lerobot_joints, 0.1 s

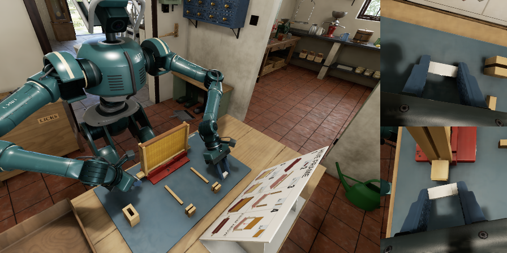R joints 72 65 -90 106 -67 60 -70, 395 -197 55, -11 58 -81, 98 17 -1, 37. L joints 78 25 -99 83 -134 58 71, 615 92 31, 58 -4 -81, -7 -100 0, 37. Torso joints 349. Base. Camera 811 -415 648, -50 63 -60, 75 66 7
{"right_j1.pos": 71.7, "right_j2.pos": 65.0, "right_j3.pos": -90.0, "right_j4.pos": 106.4, "right_j5.pos": -67.2, "right_j6.pos": 60.4, "right_j7.pos": -70.2, "right_grip.pos": 33, "left_j1.pos": 78.2, "left_j2.pos": 24.8, "left_j3.pos": -99.3, "left_j4.pos": 82.8, "left_j5.pos": -134.2, "left_j6.pos": 58.1, "left_j7.pos": 70.8, "left_grip.pos": 33, "t1.pos": 349.2, "forward.pos": 0.0, "left.pos": 0.0, "turn_left.pos": 0.0}

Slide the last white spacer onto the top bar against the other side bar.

{"right_j1.pos": 71.7, "right_j2.pos": 65.0, "right_j3.pos": -90.0, "right_j4.pos": 106.5, "right_j5.pos": -67.3, "right_j6.pos": 60.4, "right_j7.pos": -70.2, "right_grip.pos": 0, "left_j1.pos": 79.5, "left_j2.pos": 25.3, "left_j3.pos": -98.5, "left_j4.pos": 84.2, "left_j5.pos": -133.0, "left_j6.pos": 59.6, "left_j7.pos": 70.3, "left_grip.pos": 0, "t1.pos": 349.3, "forward.pos": 0.1, "left.pos": 0.0, "turn_left.pos": 0.0}
